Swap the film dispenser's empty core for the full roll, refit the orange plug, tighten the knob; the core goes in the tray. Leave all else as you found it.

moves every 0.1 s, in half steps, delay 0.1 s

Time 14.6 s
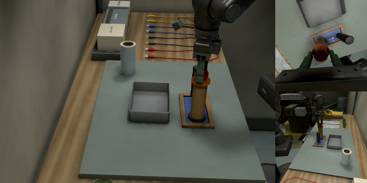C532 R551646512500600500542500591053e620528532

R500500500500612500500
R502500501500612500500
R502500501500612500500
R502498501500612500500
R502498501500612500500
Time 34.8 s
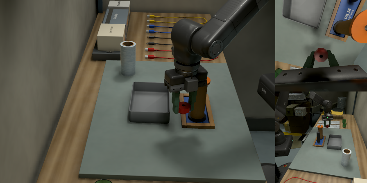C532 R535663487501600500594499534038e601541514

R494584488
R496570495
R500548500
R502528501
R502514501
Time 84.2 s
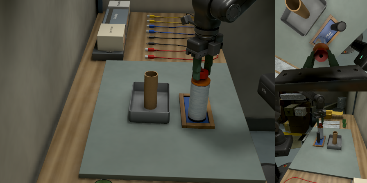C532 R551645511500600500582500558038e620528531

R500500503499612502500
R500500503499614502500
R502500501499614502500
R502500501500612500500
R502500501500612500500
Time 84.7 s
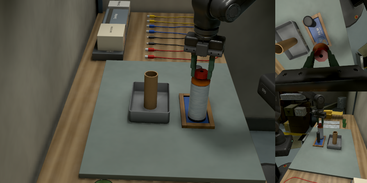C532 R551645511500600500590500457038e620528532

R502500501500612500500
R502500501500612500500
R503500502502612501500
R503500502502612501500
R502500501500612500500
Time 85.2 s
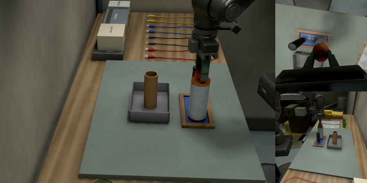C532 R551646511500600500507500400038e620528532

R502500501500614500500
R503500502500614500500
R503500502500612500500
R502500501500612500500
R502500501500612500500
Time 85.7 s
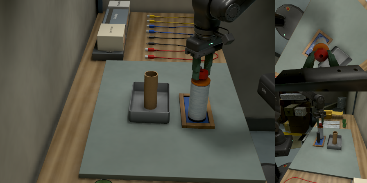C532 R551646512500600500416500445038e620528532

R503500500500612500500
R503500500500612500500
R503500500500612500500
R503500500500606500515
R502500501500566500500
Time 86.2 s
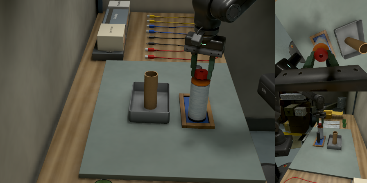C532 R551646512500600500411500545038e620528532

R502500501500524500500
hold
R500500500500492500500
R500498500500452500500
R502498501500410500500
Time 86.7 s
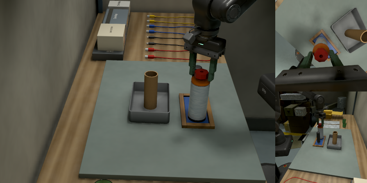C532 R551646512500600500417500556053e620528532

R502498501500392500500
R502500501500388500500
R502500501500388500500
R502500501500388500500
R502498501500388500500
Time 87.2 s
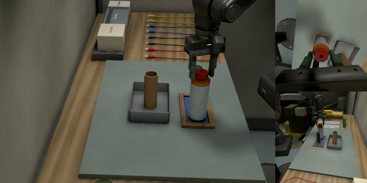C532 R551646512500600500408500460053e620528532

R502498501500388500500
R502498501500388500500
R500498500500388500500
R500498500500386500500
R502500501500386500500
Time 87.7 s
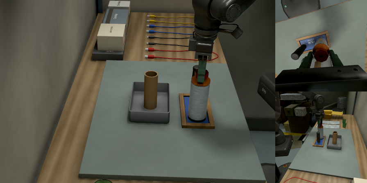C532 R551646512500600500490500400053e620528532

R502500501500388500500
R502500501502388501500
R502498501502388501500
R502498501500388500500
R502498501500388500500
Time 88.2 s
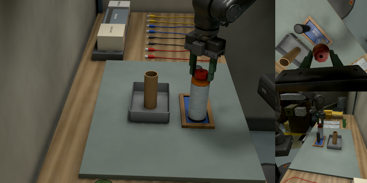C532 R551646512500600500582500443053e620528532

R502500501500388500500
R503500500500388500500
R500500500500388500500
R500498500500388500500
R502498501500388500500
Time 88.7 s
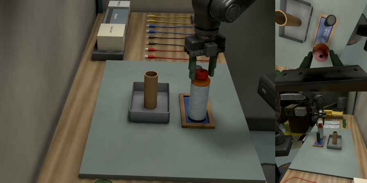C532 R551646511500600500590500543053e620528532

R502498501500388500500
R502500501500388500500
R502500501499388502500
R502500501499394502460
R502498501500434500460
